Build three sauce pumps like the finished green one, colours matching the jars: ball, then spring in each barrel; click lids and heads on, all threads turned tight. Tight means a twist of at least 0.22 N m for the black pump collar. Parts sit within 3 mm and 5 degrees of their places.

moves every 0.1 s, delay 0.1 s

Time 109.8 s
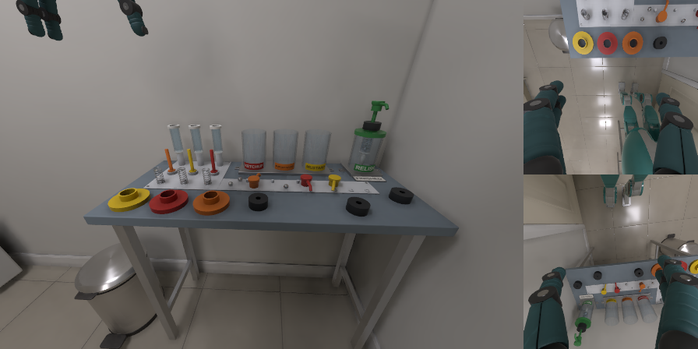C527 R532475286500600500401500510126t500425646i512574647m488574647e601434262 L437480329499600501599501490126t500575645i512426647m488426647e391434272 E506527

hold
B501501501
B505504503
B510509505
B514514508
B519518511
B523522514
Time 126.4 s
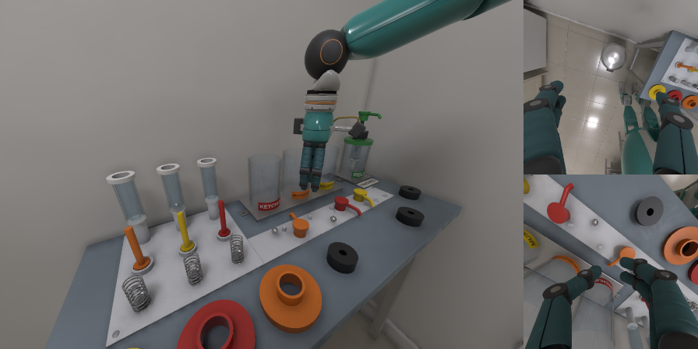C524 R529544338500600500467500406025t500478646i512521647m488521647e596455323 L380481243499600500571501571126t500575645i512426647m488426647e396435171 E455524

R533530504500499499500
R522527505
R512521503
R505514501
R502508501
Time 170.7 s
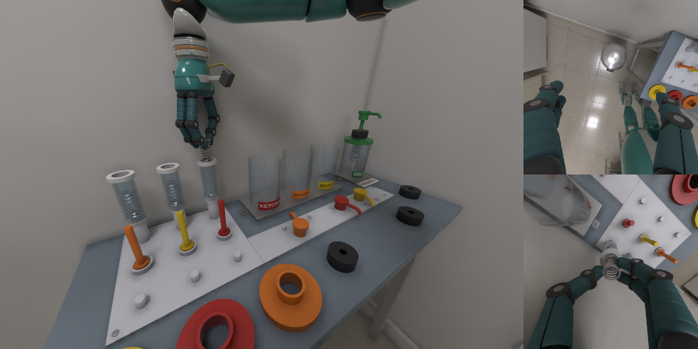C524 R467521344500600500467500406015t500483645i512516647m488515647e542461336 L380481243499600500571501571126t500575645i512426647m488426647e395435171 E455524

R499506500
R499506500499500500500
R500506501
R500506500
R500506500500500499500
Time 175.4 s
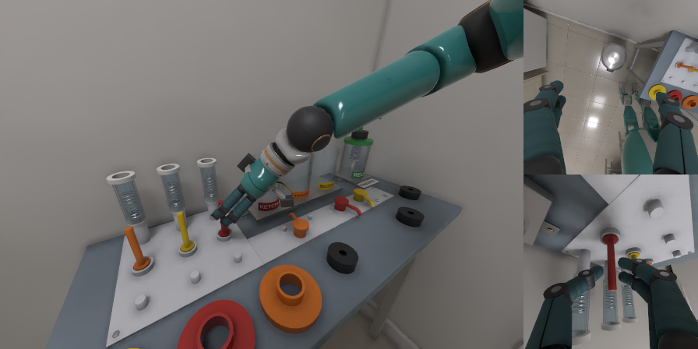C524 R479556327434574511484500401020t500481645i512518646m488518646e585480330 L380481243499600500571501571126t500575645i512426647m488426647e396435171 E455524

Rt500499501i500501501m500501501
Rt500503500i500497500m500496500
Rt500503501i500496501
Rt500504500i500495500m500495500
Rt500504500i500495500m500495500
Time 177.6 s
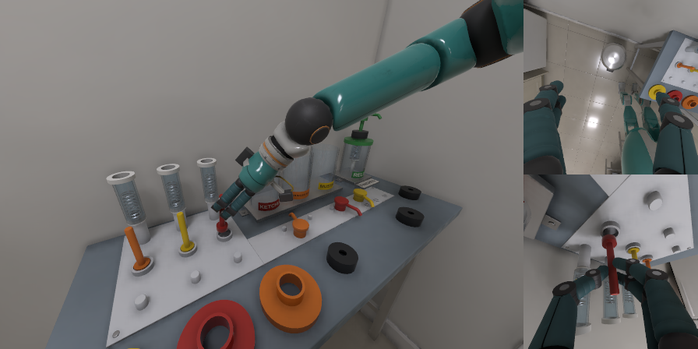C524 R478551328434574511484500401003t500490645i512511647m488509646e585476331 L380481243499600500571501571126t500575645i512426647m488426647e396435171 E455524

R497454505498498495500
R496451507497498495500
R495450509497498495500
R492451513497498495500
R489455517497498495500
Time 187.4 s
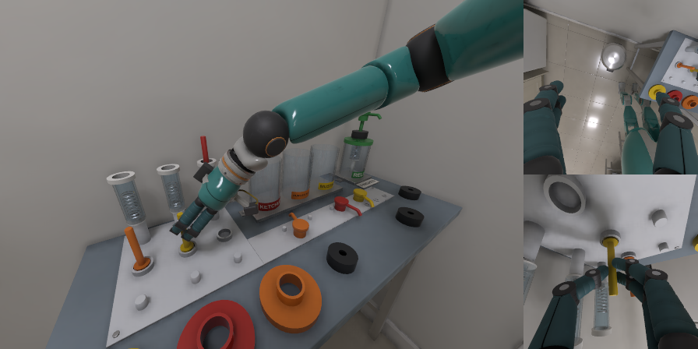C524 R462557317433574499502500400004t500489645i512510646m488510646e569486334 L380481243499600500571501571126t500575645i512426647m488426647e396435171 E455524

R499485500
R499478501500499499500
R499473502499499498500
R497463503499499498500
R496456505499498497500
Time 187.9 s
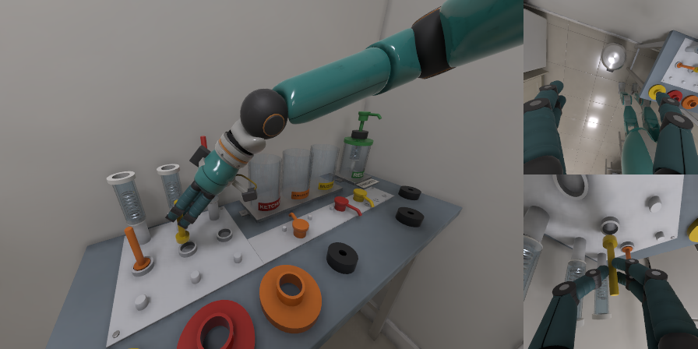C524 R461548318434575498502499400003t500490645i512510646m488510646e569480335 L380481243499600500571501571126t500575645i512426647m488426647e396435171 E455524

R494450506498498497500
R493450508498498496500
R491451512499498496500
R489453516499498497500
R486461522498498497500
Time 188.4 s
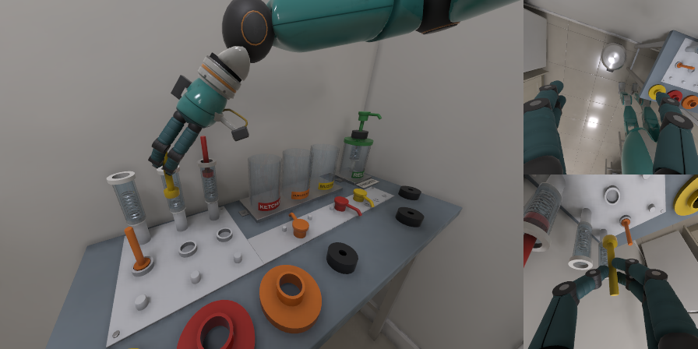C524 R458523322439579494505497400003t500490645i512510646m488510646e567464335 L380481243499600500571501571126t500575645i512426647m488426647e396435171 E455524

R484471527498498497500
R485485525499499497500
R489497520e486499502
R494505512500500499500
R498508504500500500500
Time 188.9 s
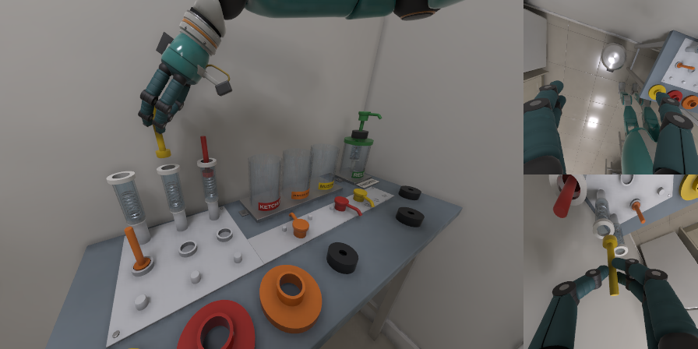C524 R451510333443582491508494400003t500490645i512510646m488510646e559460336 L380481243499600500571501571126t500575645i512426647m488426647e396435171 E455524

R500506501
R501506500
R500505500
hold
hold
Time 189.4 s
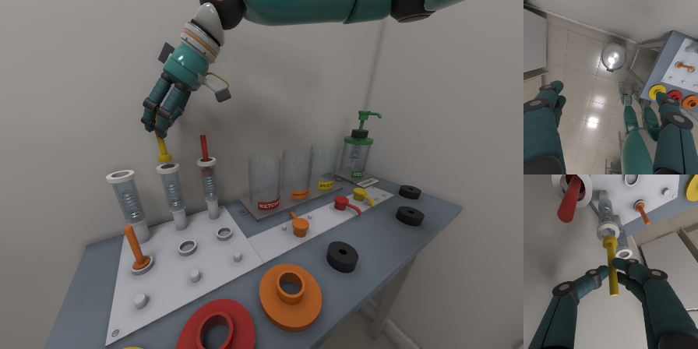C524 R450513335443582491508494400003t500490645i512510646m488510646e559461336 L380480243499600500571501571126t500575645i512426647m488426647e395435171 E455524

hold
R501501500
R501503501
R501505501
R501505501
R500505501
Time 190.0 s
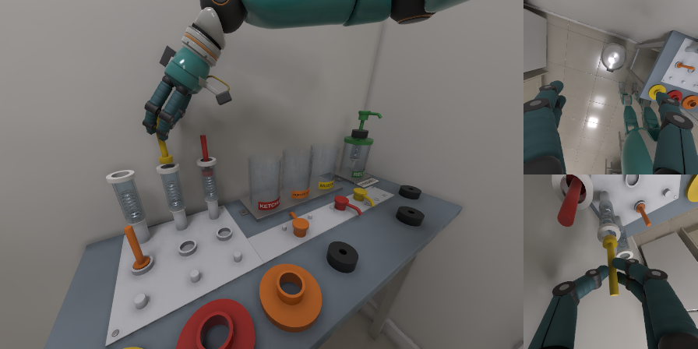C524 R451514335443582491508494400003t500490645i512510646m488510646e559462336 L380481243499600500571501571126t500575645i512426647m488426647e395435171 E455524

R500505500
R500506500
R500506500
R500506500
R500506500
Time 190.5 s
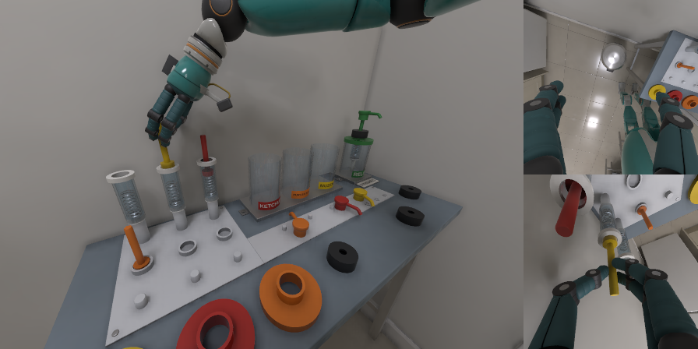C524 R451517335443582491508494400003t500490645i512510646m488510646e559463336 L380481243499600500571501571126t500575645i512426647m488426647e395435171 E455524

R501506499500500501500t500507497i500493497m500493497
R501506499
R501505500
R500505500501500501500
R500506500
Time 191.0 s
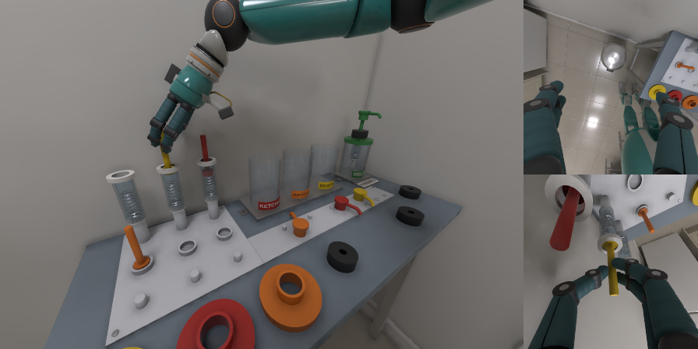C524 R451520335442581491508494400003t500490645i512509646m488510646e559465337 L380480243499600500571501571126t500575645i512426647m488426647e395435171 E455524

R501506500
R501506499
R500506499501500501500
R500506499
R501506500
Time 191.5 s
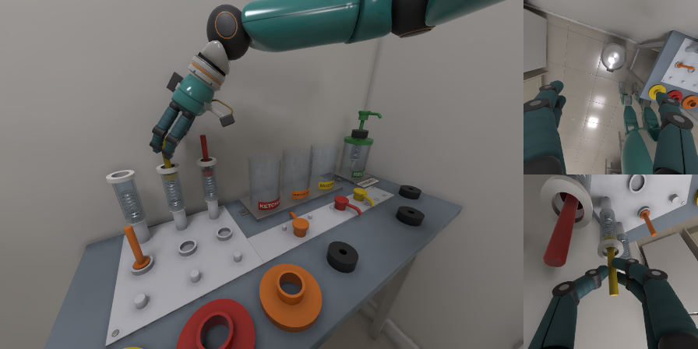C524 R451523335441580492508496400003t500490645i512509646m488510646e560466337 L380481243499600500571501571126t500575645i512426647m488426647e395435171 E455524

R501504500t500504499i500497499m500497499
R500502500t500499500i500499500m500499500
Rt500499500i500502500m500502500
Rt500498500i500503500m500503500
Rt500497500i500504500m500504500
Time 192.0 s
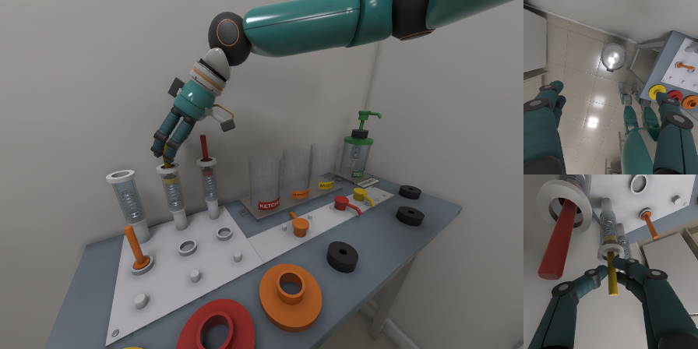C524 R451525335441580492508496400006t500488646i512510646m488511647e560467337 L380481243499600500571501571126t500575645i512426647m488426647e395435171 E455524

Rt500493500i500508500m500507500
hold
hold
Rt500498500
hold
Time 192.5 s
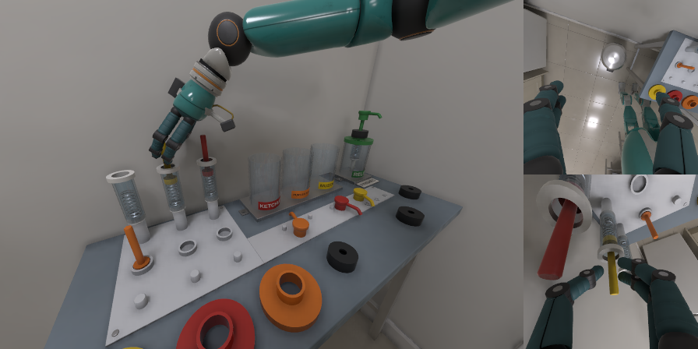C524 R451525335441580492508496400020t500481646i512518646m488519646e560467337 L380481243499600500571501571126t500575645i512426647m488426647e395435171 E455524

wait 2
R504493501
R507487501
R508485500
R508488497500499501500t500499500i500501500m500501500
R509490488e511490498
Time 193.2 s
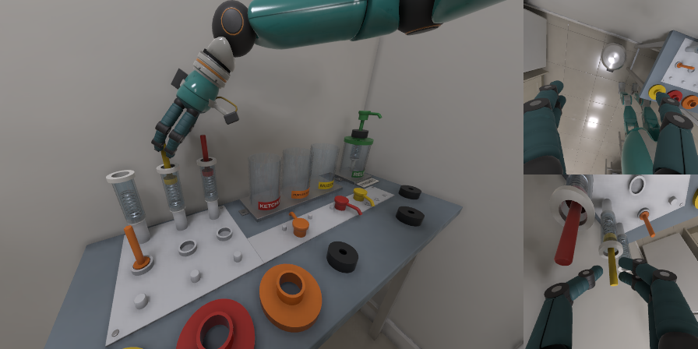C524 R454521335441580492508496400022t500480646i512519646m488519647e563465336 L380480243499600500571501571126t500575645i512426647m488426647e395435171 E455524

R511494478500498502500e512490497
R508502469501497503500
R504514464501497502500
R496528466500497502500
R490537471500496503500
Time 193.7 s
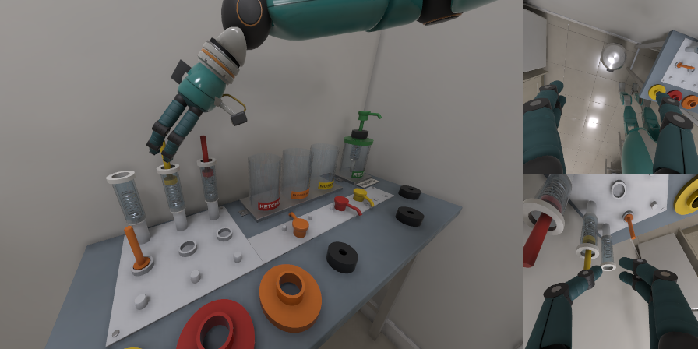C524 R458521322438578491512498401023t500479646i512520646m488520647e567463335 L380481243499600500571501571126t500575645i512426647m488426647e395435171 E455524

R487544476500496503500
R486544481501497504500
R488538486501497503500
R490531489501498502500
R492521493
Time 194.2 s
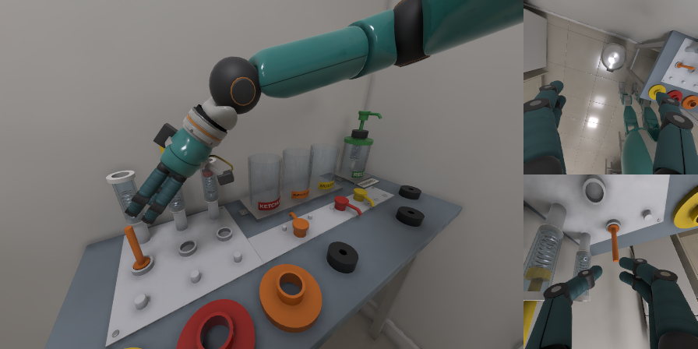C524 R451542310435575488518499402023t500479646i512520646m488520647e559477336 L380481243499600500571501571126t500575645i512426647m488426647e396435171 E455524

R495513497500500501500
R496507499
R497505500
R498503500
hold
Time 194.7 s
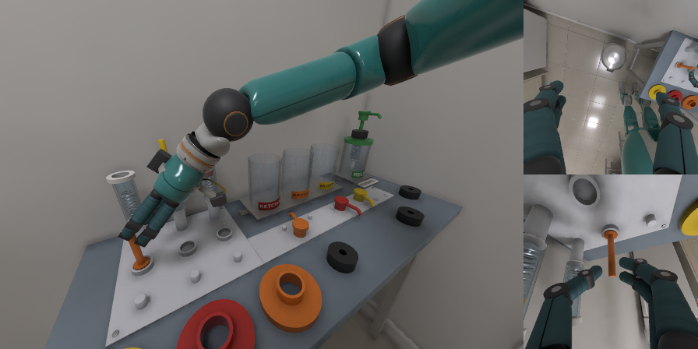C524 R448549308434574487519500402023t500479646i512520646m488520647e556484336 L380481243499600500571501571126t500575645i512426647m488426647e396435171 E455524

hold
R500500500
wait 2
R496507499500500499500t500503499i500499500m500499500
R491514498t500506498i500496499m500496499
R490517498t500502500i500499500m500499500
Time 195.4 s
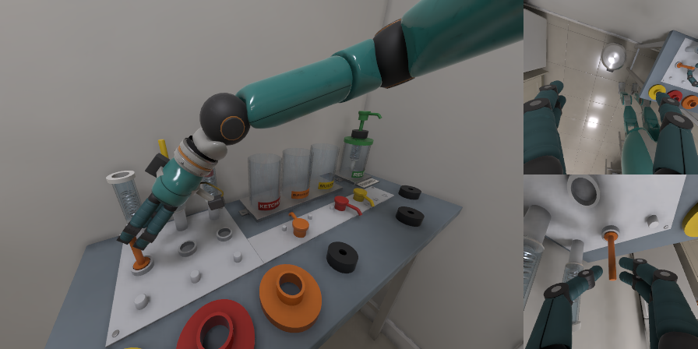C524 R447552308434574487519500402021t500481645i512519646m488519647e555485335 L380481243499600500571501571126t500575645i512426647m488426647e395435171 E455524

R491514498t500503499i500497499m500497499
R495508499t500498501i500500501m500500501
R499503500
hold
Rt500503500i500496500m500496500
Rt500505500i500494500m500494500
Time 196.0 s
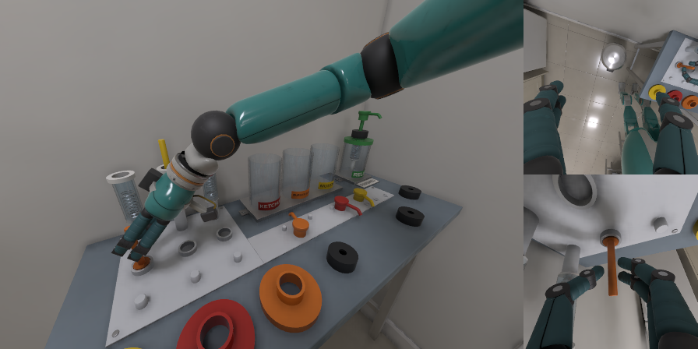C524 R444557307434574487519500402019t500482645i512518647m488518647e551489334 L380481243499600500571501571126t500575645i512426647m488426647e396435171 E455524

Ri500494500m500494500
Rt500505500i500494499m500494499
Rt500505500i500494499m500494499
Rt500500501i500499500m500494500
Rt500501500i500499500m500499500
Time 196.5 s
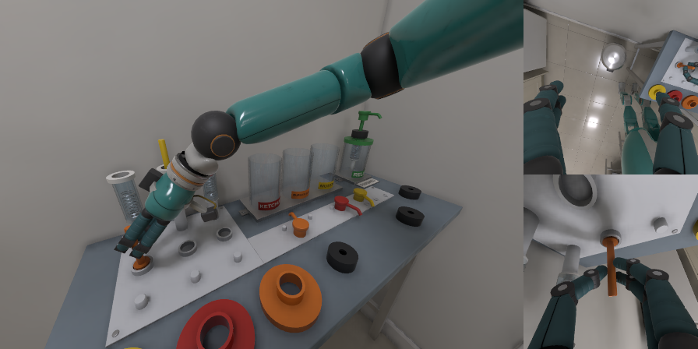C524 R444557307434574487519500402006t500488646i512511647m488510647e551489334 L380481243499600500571501571126t500575645i512426647m488426647e396435171 E455524

Rt500505498i500497499m500499499
Rt500509496i500494497m500497497
Rt500510496i500492497m500494497
hold
hold
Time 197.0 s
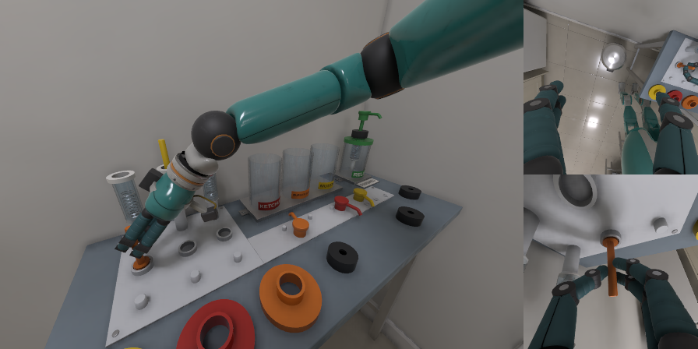C524 R444557307434574487519500402004t500489645i512511647m488509646e551489334 L380481243499600500571501571126t500575645i512426647m488426647e396435171 E455524

R500493500i500492497
R499485500
R499478501500499499500 L500500500
R498473502
R497464504499499498500
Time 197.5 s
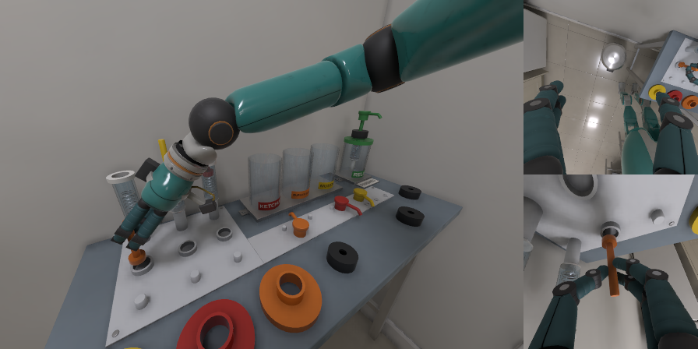C524 R444551307435575487519500402003t500490645i512511647m488509646e551485335 L380481243499600500571501571126t500575645i512426647m488426647e396435171 E455524

R496456505499498497500
R495451507499498496500
R494450508499498497500
R493450512499498497500
R491453516500498497500
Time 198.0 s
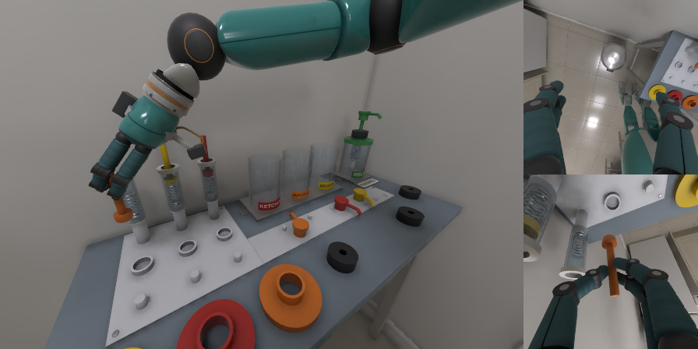C524 R442528310439578484522498403003t500490645i512511647m488509646e550470337 L380481243499600500571501571126t500575645i512426647m488426647e396435171 E455524

R487461522500498497500e487481498
R484471527499499497500
R485485525499499498500
R489497520500499498500
R494505512
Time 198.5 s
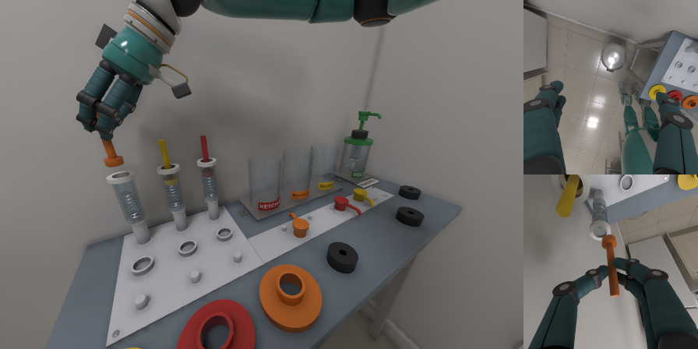C524 R435510322444580481525495403003t500490645i512511647m488509646e543463336 L380481243499600500571501571126t500575645i512426647m488426647e396435171 E455524

R498507505
R500508501
R500506500
R500504500
R500502500
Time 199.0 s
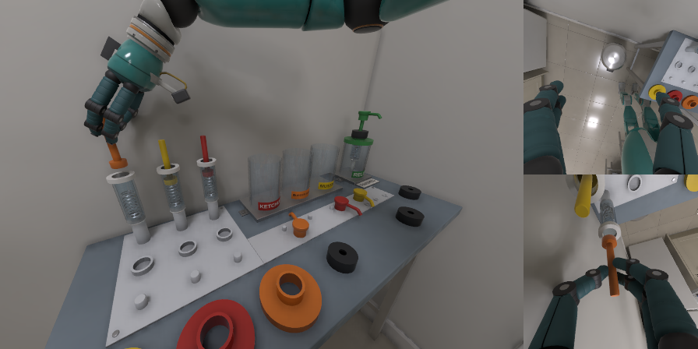C524 R434513325445581482525495403003t500490645i512511647m488509646e541465336 L380481243499600500571501571126t500575645i512426647m488426647e396435171 E455524

R500501500
hold
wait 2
R500501499
R500503498
R499505497
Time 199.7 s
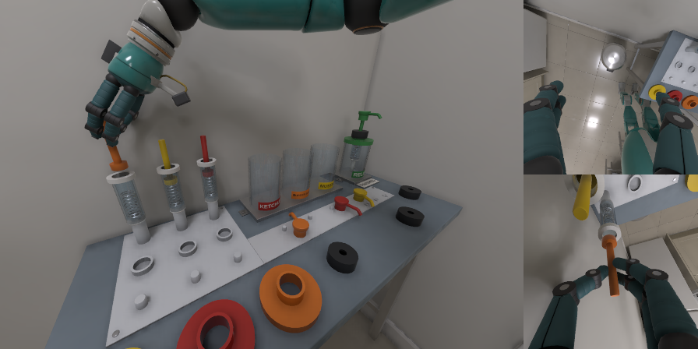C524 R434514325444581482525495403003t500490645i512511647m488509646e541465336 L380481243499600500571501571126t500575645i512426647m488426647e396435171 E455524

R499505498
R500505499
R500506500
R500506500t500507497i500491496
R500506500
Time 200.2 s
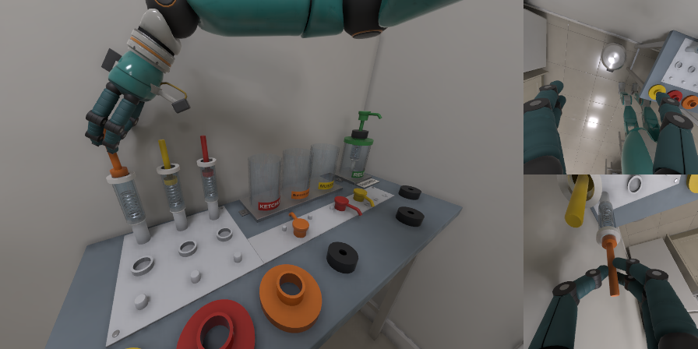C524 R433517324445581482525495403003t500490645i512511647m488509646e541467336 L380481243499600500571501571126t500575645i512426647m488426647e396435171 E455524

R500506500
R500506500
R500505500
R500505500499500500500
R500506500
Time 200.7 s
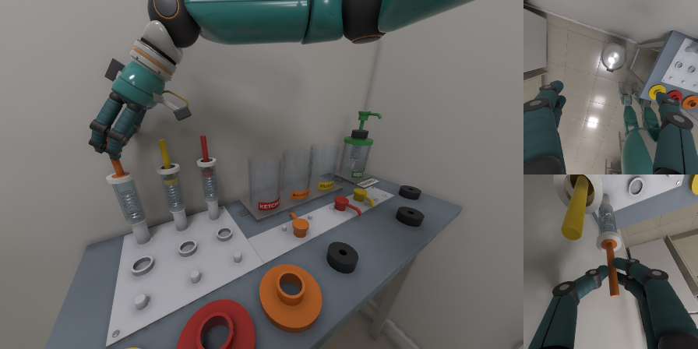C524 R433520324444581482525495403003t500490645i512511647m488509646e541468336 L380481243499600500571501571126t500575645i512426647m488426647e396435171 E455524

R500506500
R500506500
R500506501
R500506501e499499500
R500505500
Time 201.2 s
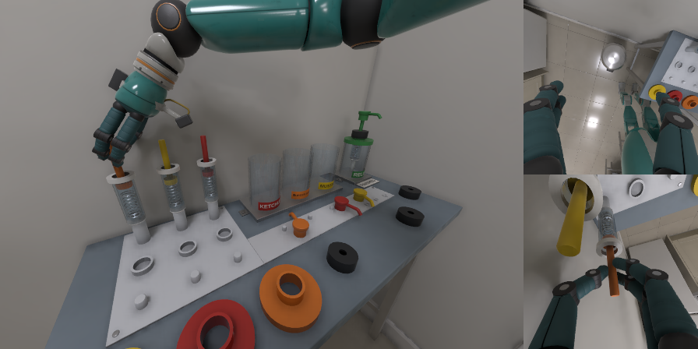C524 R433523324445581481525495403003t500490645i512511647m488509646e541470336 L380481243499600500571501571126t500575645i512426647m488426647e396435171 E455524

R500505500
R500506500t500505498i500493498m500497499
Rt500502499i500498499m500499499
Rt500499500i500501500m500501500
Rt500498500i500502500m500502500
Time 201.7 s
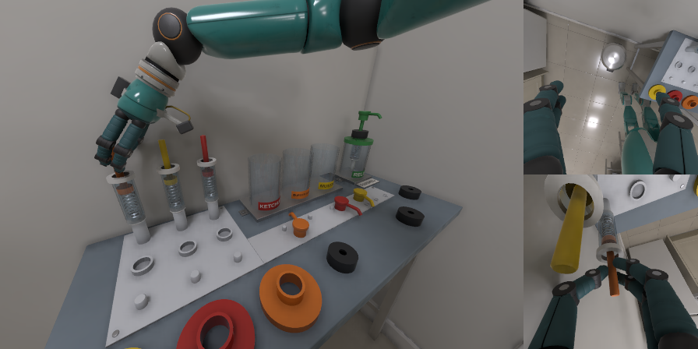C524 R433526324445581481525495403004t500489645i512511647m488509646e540470336 L380481243499600500571501571126t500575645i512426647m488426647e396435171 E455524

Rt500497500i500503500m500503500
Rt500496500i500504500m500504500
Rt500493500i500507500m500508500
Ri500505500
hold
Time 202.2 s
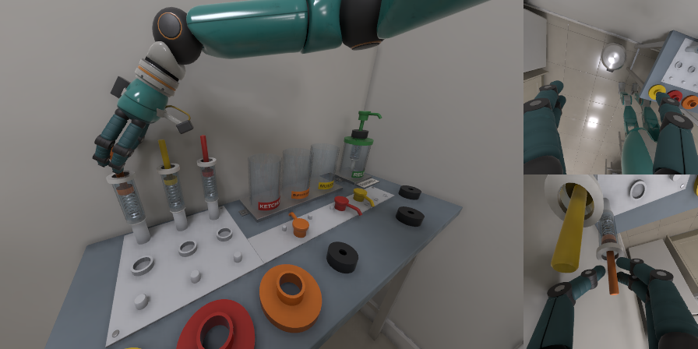C524 R433526324445581481525495403017t500483645i512517647m488516646e540470336 L380481243499600500571501571126t500575645i512426647m488426647e396435171 E455524

hold
hold
hold
R504493501
R508486502
R509484501
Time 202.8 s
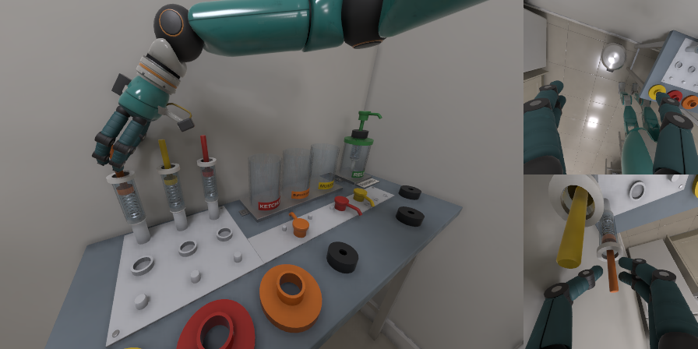C524 R434523325444581481525495403021t500480645i512519647m488519646e541470336 L380481243499600500571501571126t500575645i512426647m488426647e396435171 E455524

R510489497500501498500
R514491487500502495500
R520494476501502492500t500496500i500504499m500504500
R522503465502503490500t500487500i500512499m500513500
R520513456503504488500t500483500i500517500m500517500e491487498
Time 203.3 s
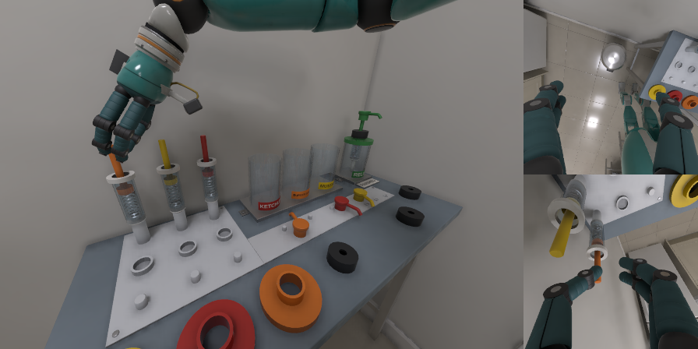C524 R443519318451585484522494403026t500478645i512521646m488521646e546464336 L380481243499600500571501571126t500575645i512426647m488426647e396435171 E455524

R517520452503504487500e481491497
R514523452503504487500e474497496
R513526453502505487500m500503500e468502494
R512527454502505487500
R511528455503504488500
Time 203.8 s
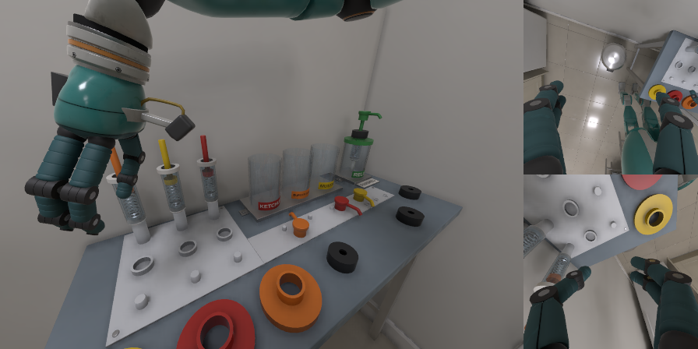C524 R452531293471595492512495401056t500463645i512536647m488536646e535461334 L380481243499600500571501571126t500575645i512426647m488426647e396435171 E455524

R510531455503504487500
R510532457502505487500
R510534459502505488500
R508533467502504489500
R506529476502503491500
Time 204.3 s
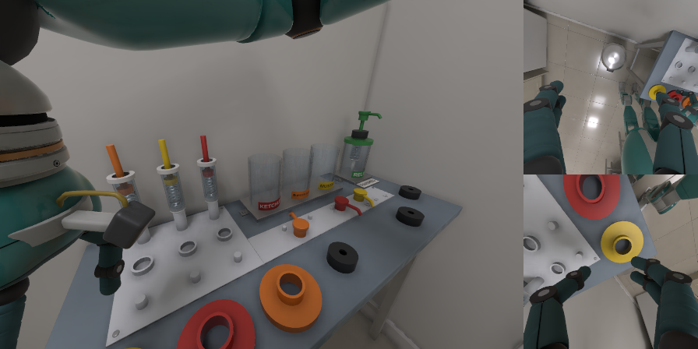C524 R458548270493600498504498400056t500463645i512536647m488536646e513469326 L380481243499600500571501571126t500575645i512426647m488426647e396435171 E455524

R504522486501502495500
R501515494500500498500
R500510499500500499500e497503497
R500507500
R500503500
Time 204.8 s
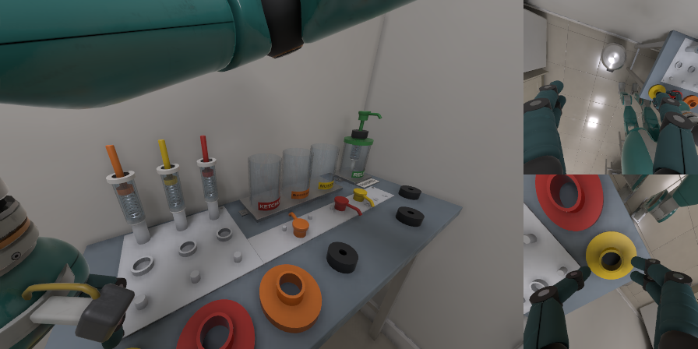C524 R459558265500600500501500400056t500463645i512536647m488536646e505476320 L380481243499600500571501571126t500575645i512426647m488426647e396435171 E455524

R501503500
hold
hold
hold
R500507500t500504500i500497500m500497500
R500515500t500517497i500488498m500488498
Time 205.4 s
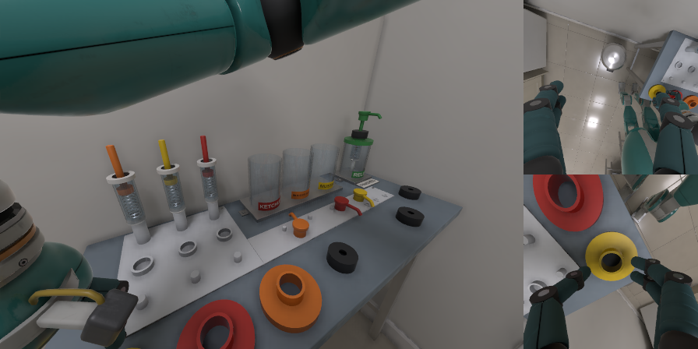C524 R459559265500600500501500400056t500463645i512536647m488536646e505476320 L380481243499600500571501571126t500575645i512426647m488426647e396435171 E455524

R500518500t500506499i500495499m500495500
R500516500t500516496i500486498m500487498
R500510500t500502501i500497501m500497501
R500505500t500500501i500499501m500499501
Rt500514496i500488497m500488497
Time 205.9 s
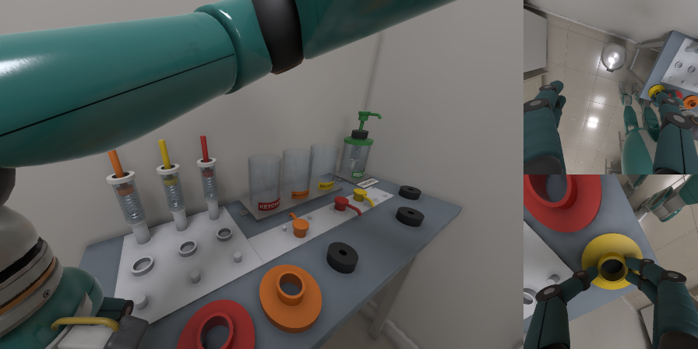C524 R459565265500600500501500400037t500474644i512528646m488528646e504481319 L380481243499600500571501571126t500575645i512426647m488426647e396435171 E455524

Rt500529487i500477492m500477492
Rt500535482i500472489m500472489
Rt500534483m500473490
Rt500535483i500471489m500472490
R500495500t500530487i500475492m500476492
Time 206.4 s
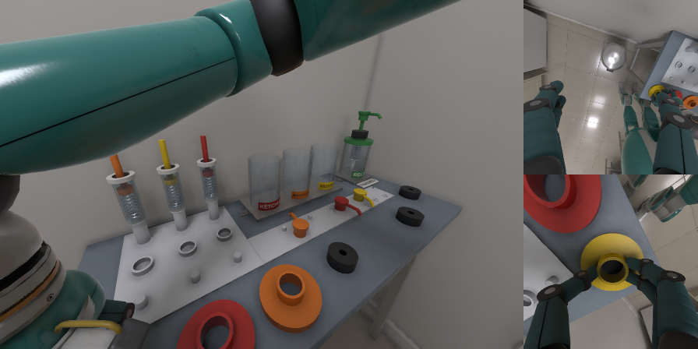C524 R459566265500600500501500400034t500475644i512527646m488526645e505481319 L380481243499600500571501571126t500575645i512426647m488426647e396435171 E455524

R501490501500499500500t500524491i500479494m500480495
R502484505
R505479511m500480494
R512474520
R519471529
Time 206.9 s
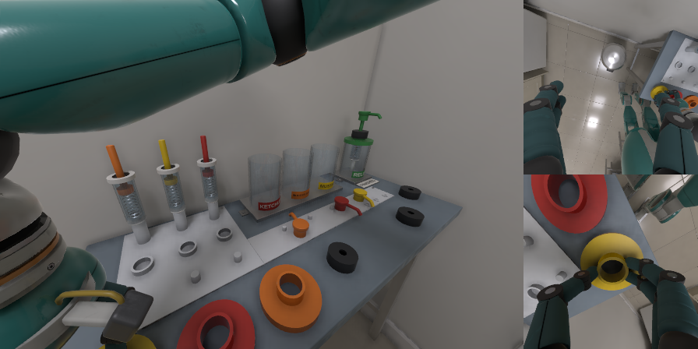C524 R460560267500600500502500400035t500475644i512527646m488526646e507477321 L380481243499600500571501571126t500575645i512426647m488426647e396435171 E455524

R524471535t500528488i500476492m500477492
R527473537t500532486i500473491m500474491e543474521
R530476539t500535483i500470489m500471489e547475519
R530478539e549478515
R530480539t500534483e551482511
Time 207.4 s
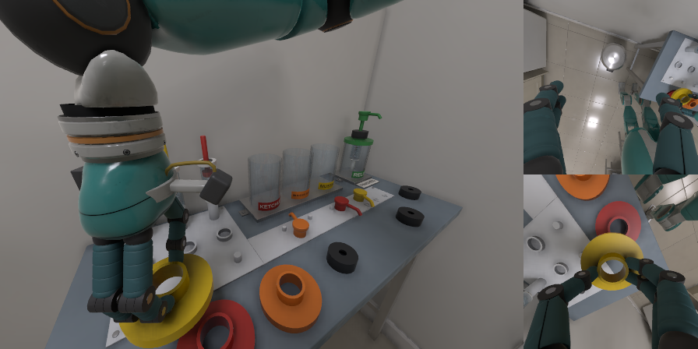C524 R473545286500600500502500400034t500476644i512527646m488526646e528464332 L380481243499600500571501571126t500575645i512426647m488426647e396435171 E455524

R530480540e552482507
R531482540e552484503
R531483540e551485500
R531483540
R532483541
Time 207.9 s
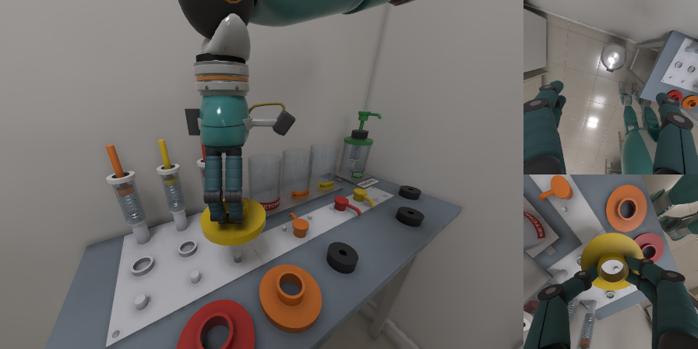C524 R490535307499600500502500400034t500476644i512527646m488526646e556455335 L380481243499600500571501571126t500575645i512426647m488426647e396435171 E455524

R532482541
R532484541
R532485540
R531485541
R532485541t500529487i500474491m500475491
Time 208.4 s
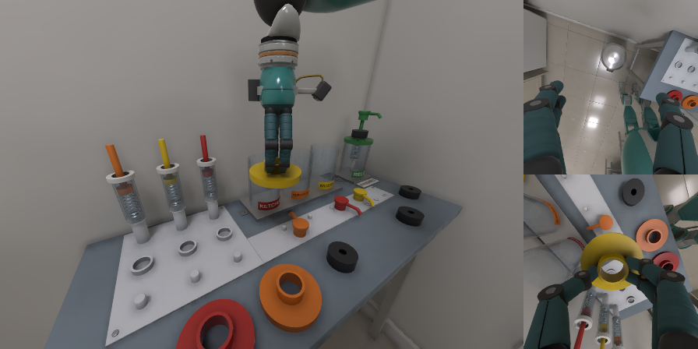C524 R507526329500600500502500400034t500476644i512527646m488526646e580450330 L380481243499600500571501571126t500575645i512426647m488426647e395435171 E455524

R532486541t500524491i500478493m500480493
R532487541
R532488541
R533488541
R533489541
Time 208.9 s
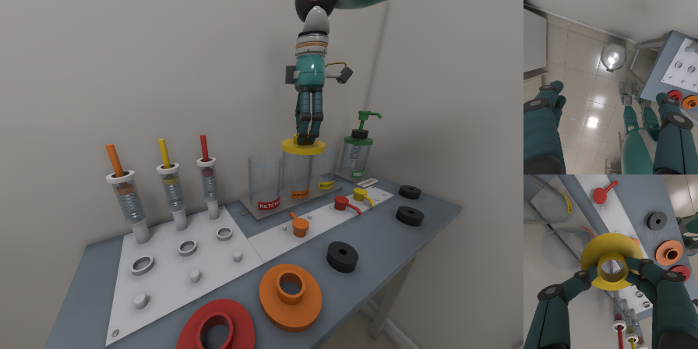C524 R524518351500600500502500400035t500475644i512527646m488526646e593447323 L380481243499600500571501571126t500575645i512426647m488426647e395435171 E455524

R533491542
R533494542
R533498542e497499501
R531503540t500527489i500477493m500479493
R524509533t500530486i500475491m500476491
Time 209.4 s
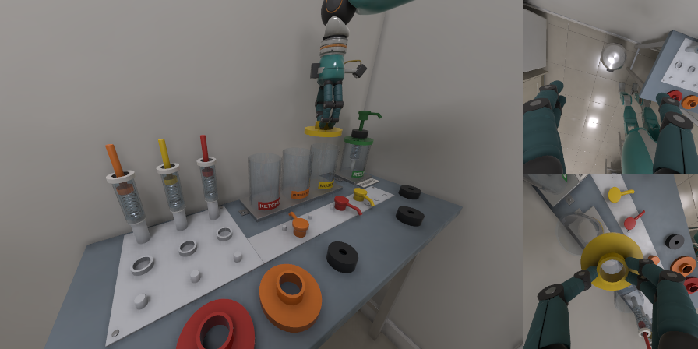C524 R542515374500600499502499400035t500475644i512527646m488526646e595447322 L380481243499600500571501571126t500575645i512426647m488426647e395435171 E455524

R518515523t500533484i500472490m500473490
R510514513t500535483i500471489m500472489
R504511505t500530487i500474491m500476492
R501508501t500524491i500479494m500480494
R500506500
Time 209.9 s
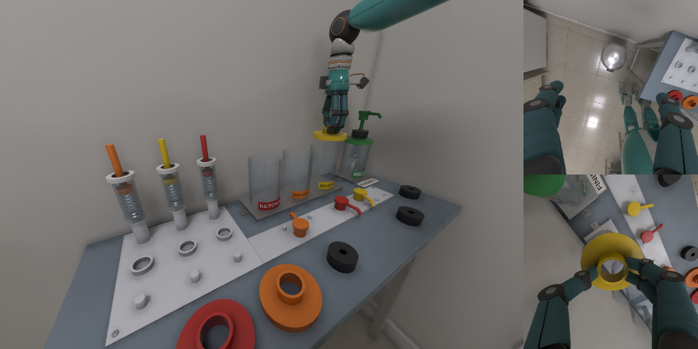C524 R550521385500600500502500400034t500475644i512527646m488526646e593449324 L380481243499600500571501571126t500575645i512426647m488426647e395435171 E455524

R500504500i500479493
R500502500
hold
hold
R499504504
R499508508499500499500
